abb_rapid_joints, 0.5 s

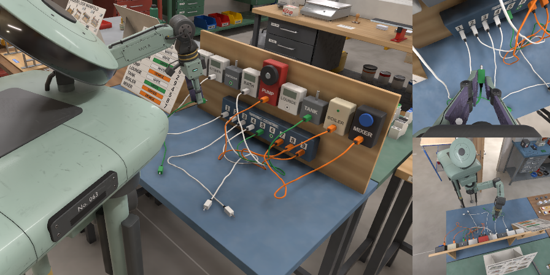R joints -60 113 67 94 -116 -95 0, 729 22 1040, 18 -17 -97, -67 -74 0, 14. Torso joints 572. Base. Camera -258 -466 1558, 78 35 -52, 44 -90 5
MoveAbsJ [-60.2,112.6,66.7,93.7,-115.7,-95.2,-0.4], vmax, fine, tool0;
g_MoveTo 13.9;
Set_torso [571.7];
Set_base [0.0,0.0,0.0];

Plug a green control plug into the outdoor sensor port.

MoveAbsJ [-44.5,114.7,70.3,75.4,-106.4,-99.3,-16.3], vmax, fine, tool0;
g_MoveTo 0.0;
